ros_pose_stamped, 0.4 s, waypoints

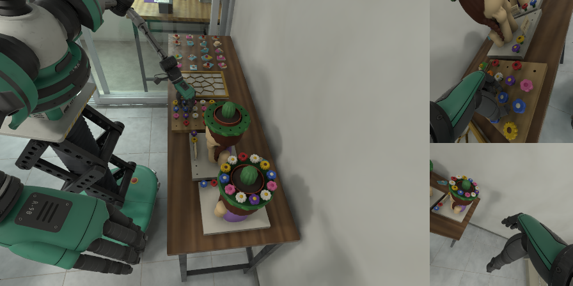R 367 -462 454, 0 0 -100, 100 0 0, 96, tips 15 -12 123, 21 106 124, 4 106 125, -13 107 122, -28 104 102. L 389 273 43, 0 -1 -100, -88 48 0, 22, tips 15 -21 124, 15 -73 125, 6 -43 74, -10 -40 66, -21 -39 59. Base. Camera 510 -557 814, 4 63 -77, 99 6 10
right_pose: {position: {x: 0.3672, y: -0.4615, z: 0.4543}, orientation: {x: -0.707, y: -0.707, z: 0.000, w: 0.000}}
right_gripper: {position: 0.0960}
right_thumb: {thumb_x: 0.0150, thumb_y: -0.0120, thumb_z: 0.1231}
right_index: {index_x: 0.0211, index_y: 0.1056, index_z: 0.1242}
right_middle: {middle_x: 0.0040, middle_y: 0.1063, middle_z: 0.1253}
right_ring: {ring_x: -0.0125, ring_y: 0.1067, ring_z: 0.1216}
right_little: {little_x: -0.0282, little_y: 0.1044, little_z: 0.1022}
left_pose: {position: {x: 0.3887, y: 0.2734, z: 0.0434}, orientation: {x: 0.509, y: -0.860, z: 0.003, w: 0.004}}
left_gripper: {position: 0.0217}
left_thumb: {thumb_x: 0.0151, thumb_y: -0.0213, thumb_z: 0.1238}
left_index: {index_x: 0.0149, index_y: -0.0727, index_z: 0.1254}
left_middle: {middle_x: 0.0062, middle_y: -0.0433, middle_z: 0.0737}
left_ring: {ring_x: -0.0103, ring_y: -0.0402, ring_z: 0.0659}
left_little: {little_x: -0.0212, little_y: -0.0393, little_z: 0.0595}
base: {forward: 0.0000, left: 0.0000, turn_left: 0.000}

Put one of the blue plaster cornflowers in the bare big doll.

right_pose: {position: {x: 0.3674, y: -0.4614, z: 0.4543}, orientation: {x: -0.707, y: -0.707, z: 0.000, w: 0.001}}
left_pose: {position: {x: 0.3886, y: 0.2733, z: 0.0440}, orientation: {x: 0.492, y: -0.870, z: 0.002, w: 0.004}}
left_gripper: {position: 0.0126}
left_thumb: {thumb_x: 0.0152, thumb_y: -0.0280, thumb_z: 0.1246}
left_index: {index_x: 0.0151, index_y: -0.0655, index_z: 0.1255}
left_middle: {middle_x: 0.0061, middle_y: -0.0436, middle_z: 0.0735}
left_ring: {ring_x: -0.0099, ring_y: -0.0403, ring_z: 0.0655}
left_little: {little_x: -0.0209, little_y: -0.0393, little_z: 0.0594}
base: {forward: 0.0000, left: -0.0002, turn_left: 0.000}
